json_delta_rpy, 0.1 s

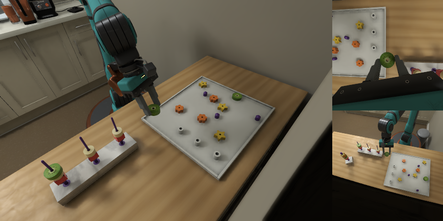R 626 -108 174, 33 11 -94, 31 -95 -1, 39. Camera 974 -306 540, -58 42 -70, 63 77 -6

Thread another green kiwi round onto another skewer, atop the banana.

{"arm": {"position": {"x": -7.3, "y": -22.0, "z": 6.6}, "rotation": {"roll": -0.1, "pitch": 0.1, "yaw": -1.2}, "grip": 0.33}}
